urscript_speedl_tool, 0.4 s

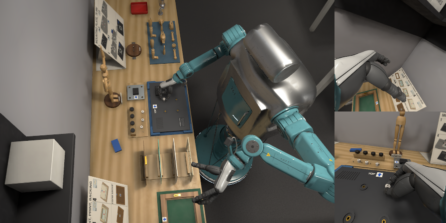R 21 1553 857, -10 82 -56, -98 0 18, 3, tips 15 34 124, 16 59 125, 7 45 63. L 119 982 224, -87 49 4, -1 -11 99, 96, tips 15 12 123, 21 -106 124, 4 -106 125. Base. Camera 1591, 2 90 44, 100 -3 0

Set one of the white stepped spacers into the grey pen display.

speedl(in_tool([-0.003, 0.000, 0.004, 0.00, 0.00, 0.00]), a=5) # right
rq_move(255) # right
set_thumb([0.000, 0.000, 0.000]) # right
set_index([0.000, 0.000, 0.000]) # right
set_middle([0.000, 0.000, 0.000]) # right
speedl(in_tool([0.000, 0.000, 0.000, 0.00, 0.00, 0.00]), a=5) # left
rq_move(0) # left
set_thumb([0.000, 0.000, 0.000]) # left
set_index([0.000, 0.000, 0.000]) # left
set_middle([0.000, 0.000, 0.000]) # left
set_base([0.000, 0.000, 0.000])
